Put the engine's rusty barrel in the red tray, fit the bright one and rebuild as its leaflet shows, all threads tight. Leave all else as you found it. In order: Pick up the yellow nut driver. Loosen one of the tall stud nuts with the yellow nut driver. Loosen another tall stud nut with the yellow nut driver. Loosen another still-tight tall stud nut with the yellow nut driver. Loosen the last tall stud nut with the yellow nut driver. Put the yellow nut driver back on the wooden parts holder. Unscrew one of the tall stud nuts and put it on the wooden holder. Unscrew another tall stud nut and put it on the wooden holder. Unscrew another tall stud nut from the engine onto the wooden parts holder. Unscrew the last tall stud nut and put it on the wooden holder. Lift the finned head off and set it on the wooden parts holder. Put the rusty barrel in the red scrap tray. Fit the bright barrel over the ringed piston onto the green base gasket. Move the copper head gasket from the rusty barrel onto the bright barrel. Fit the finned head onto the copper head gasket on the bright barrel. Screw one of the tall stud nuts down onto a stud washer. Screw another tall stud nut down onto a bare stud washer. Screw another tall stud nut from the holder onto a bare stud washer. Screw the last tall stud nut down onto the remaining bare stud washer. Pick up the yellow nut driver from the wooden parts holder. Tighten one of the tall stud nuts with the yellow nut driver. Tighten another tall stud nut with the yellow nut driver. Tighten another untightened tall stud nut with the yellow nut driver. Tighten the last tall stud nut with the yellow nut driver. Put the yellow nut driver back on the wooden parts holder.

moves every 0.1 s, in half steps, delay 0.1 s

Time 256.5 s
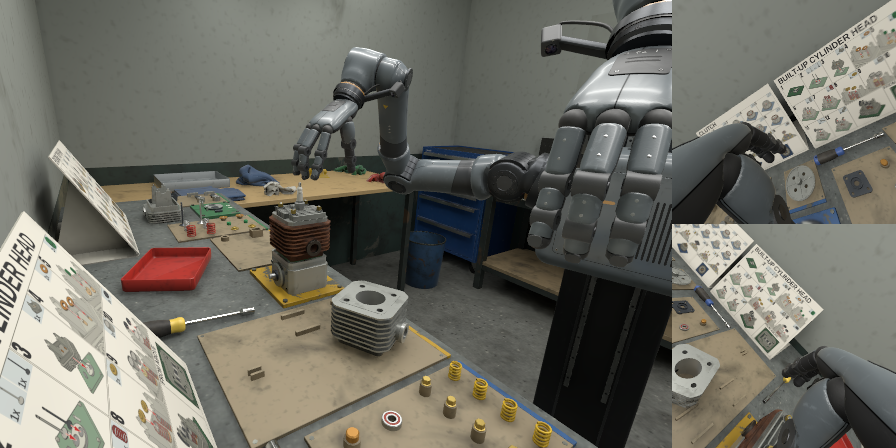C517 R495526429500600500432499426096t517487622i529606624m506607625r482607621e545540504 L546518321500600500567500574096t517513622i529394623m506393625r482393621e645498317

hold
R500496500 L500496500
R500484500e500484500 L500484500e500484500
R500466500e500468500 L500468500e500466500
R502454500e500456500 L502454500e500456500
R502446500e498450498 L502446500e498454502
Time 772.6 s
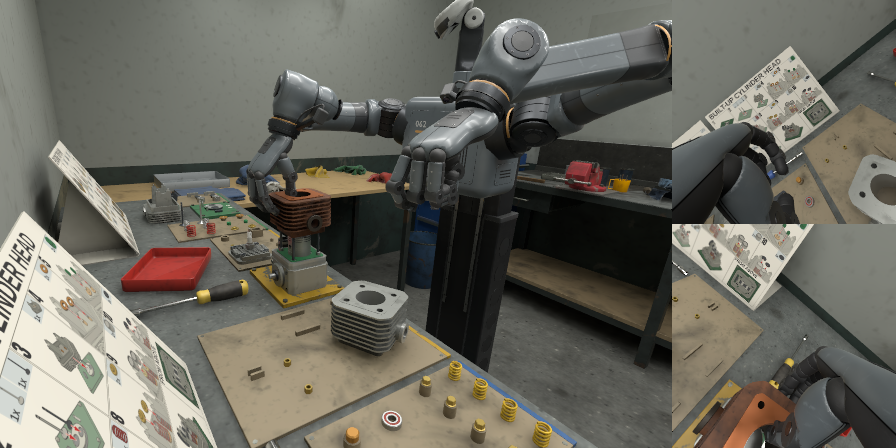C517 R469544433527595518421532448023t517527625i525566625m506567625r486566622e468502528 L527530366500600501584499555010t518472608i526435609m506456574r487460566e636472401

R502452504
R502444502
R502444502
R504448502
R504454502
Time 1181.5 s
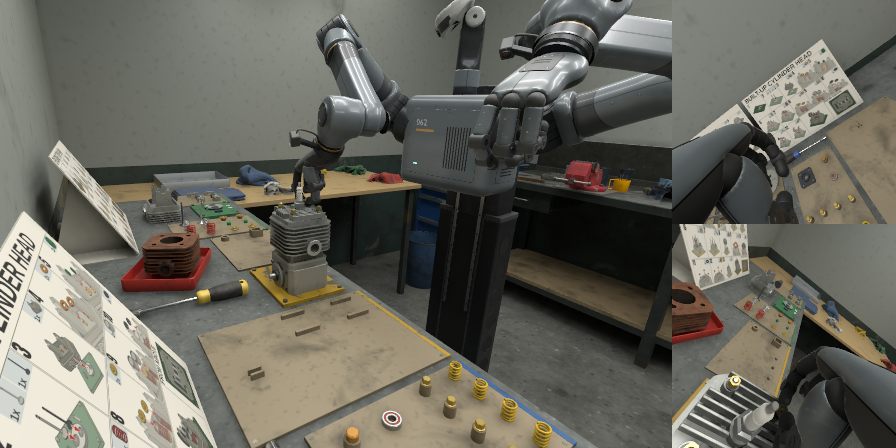C517 R482550450500600500455500589000t516535607i525555608m506545563r486543556e496457504 L547514359500600500577500564006t517470608i525438609m506456575r487460566e650479406

R498502498500496500500t502504498i500496498
R498502498500492500500t500499500i500501500
R496502500500460500500
R492500501500416498500t500498500i500502500e497468540
R492500503500390498500t500497500i500502500e493460561
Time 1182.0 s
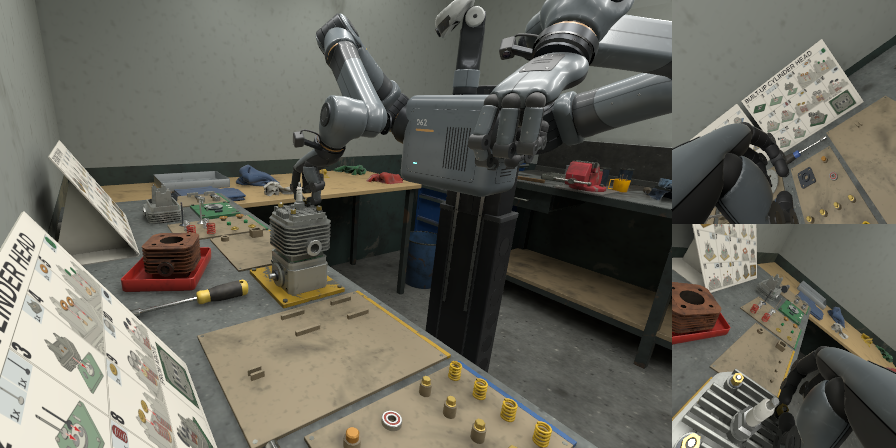C517 R482550450499600500443500582000t515534607i525556608m506545563r486543556e496456506 L547515359500600500577500564006t517470608i525438609m506456575r487460566e650479406

R494498504500382498500t500496500i500504500e484466574
R494498502500382498500
R496498498500382498500m500500501r500500501
R500500496500382498500t501500500i500502500m500499505r500499505e443522613
R500500496500382498500t502501501m500500506r500497506e430554624
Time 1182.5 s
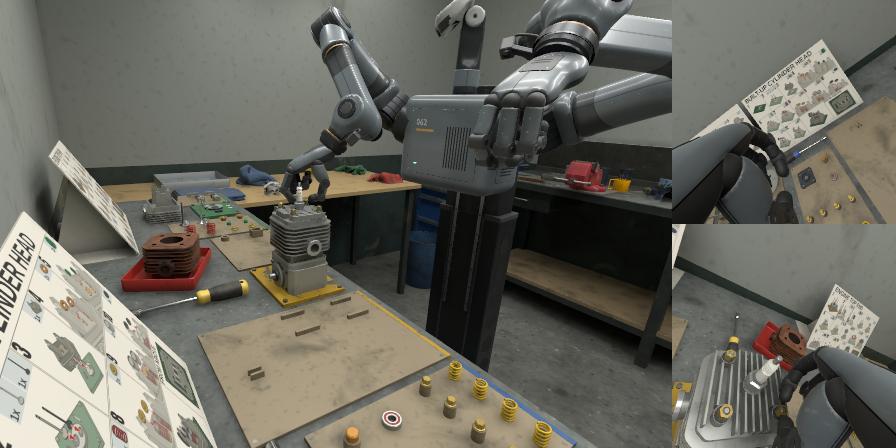C517 R480550450500600500401500489006t515530607i525560608m506545564r486543556e490449526 L547514359500600500577500564006t517470608i525438609m506456575r487460566e650479406

R498498500498416498500m500500506r500498507
R496498502496464498500m500500506r500499505
Ri500501500m500499505r500500504
hold
R500500496500502500500
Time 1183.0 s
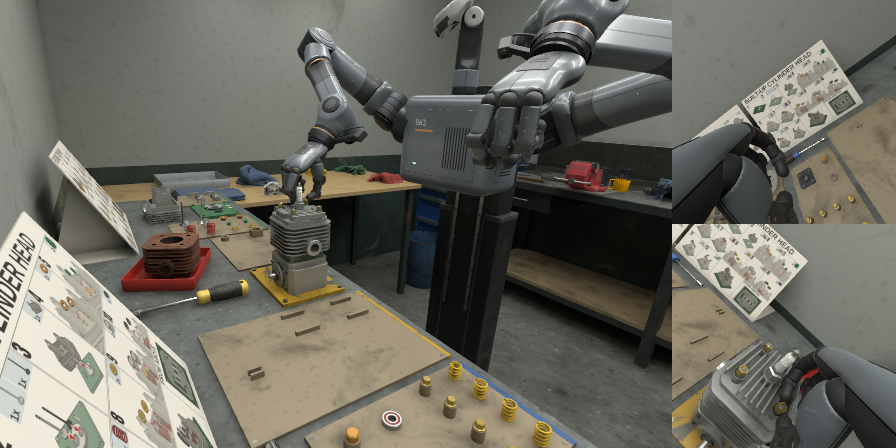C517 R480549449501600500424500435006t517531608i525562608m506544574r487540566e481456544 L546514359500600500577500564006t517470608i525438609m506456575r487460566e650479406

Rm500500501
Rt500504500i499497500
R498500502t500505500i499496500
Ri499496500
Rt500498500i499496500
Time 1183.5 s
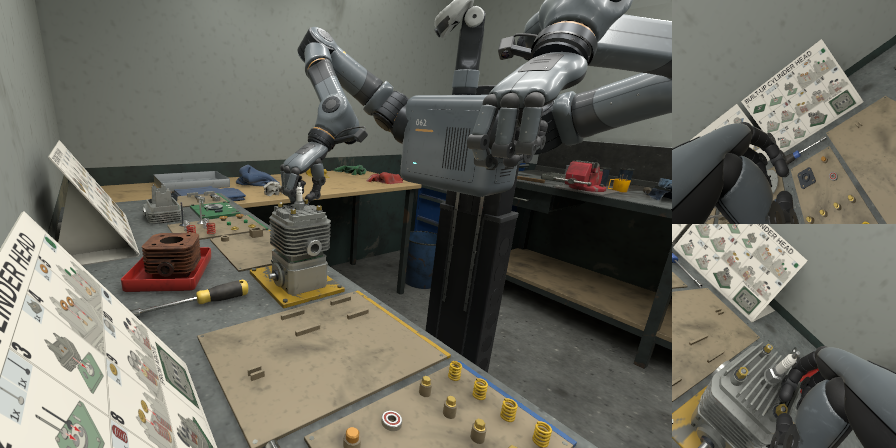C517 R480549449501600500424500435001t517534608i525559609m506544575r487540566e481457544 L546514359500600500577500564006t517470608i525438609m506456575r487460566e650479406

Ri500496501
Rt501499500i500499500
R500500500500502500500t501504498i500497498m500500499r500500499
Rt501507497i500496496m500500497r500500497
R502500502500502500500t501506498i500497498
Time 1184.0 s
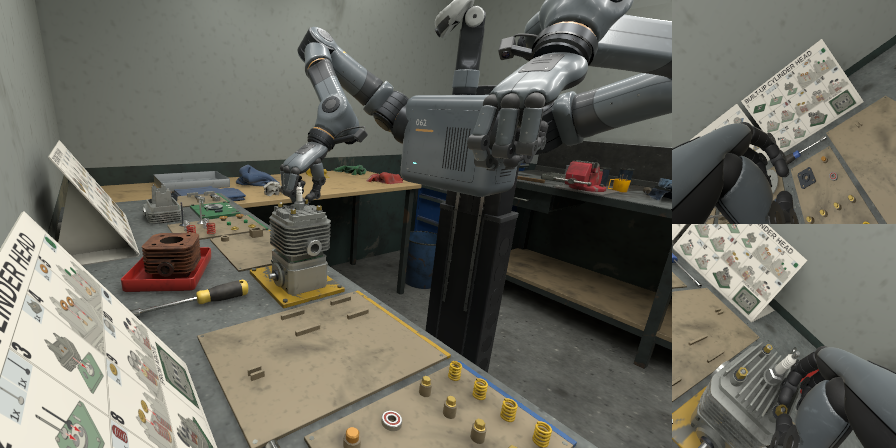C517 R480549449501600500423500436000t517533607i525556608m506544574r487540566e481456544 L546514359500600500577500564006t517470608i525438609m506456575r487460566e650479406

R500500500500504500500t501506498i500496498m500500497r500500497
R500500500500516500500i500495498m500500497r500500497
R500500502500548500500m500500497r500500497
R502502504500580502500t501506498i499494498m500500497r500500497e520482426
R504502502500594502500t502507497i500494497m500500497r500500497
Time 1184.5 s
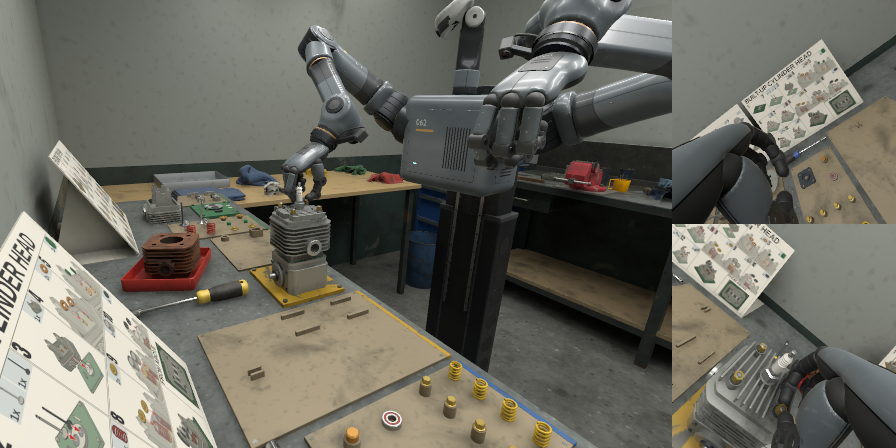C517 R480549450501600499413501450000t517534607i525556608m506544570r487540561e482456540 L546514359500600500577500564006t517470608i525438609m506456575r487460566e650479406

R504502500500594502500t502508497i499494497m500500497e529492411
R504502500502594502500t503509496i500493496m500500497r500501498
R504502500502596500500m500500497
R504504500500596500500m500501498r500501499e522518430
R502504498500582502500m500501498r500501499
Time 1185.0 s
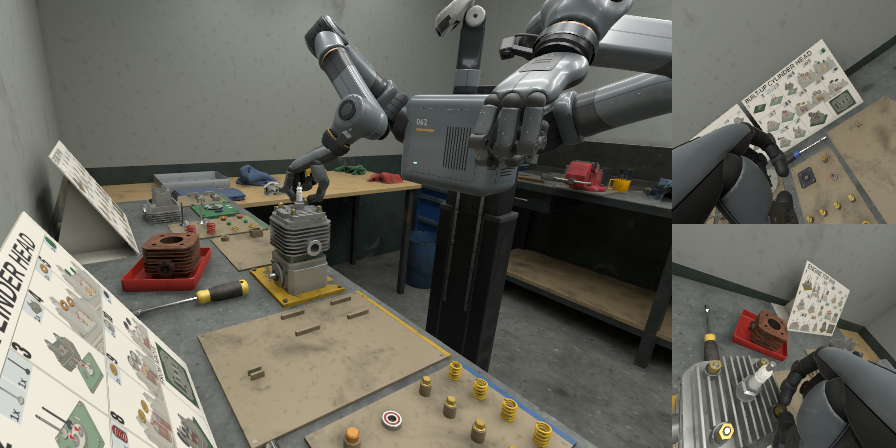C517 R481550450500600499410501544000t516535607i525555608m506544564r487541557e489456515 L547514359500600500577500564006t517470608i525438609m506456575r487460566e650479406

R502504498502546500500
R500504498500516500500
hold
hold
R500500500
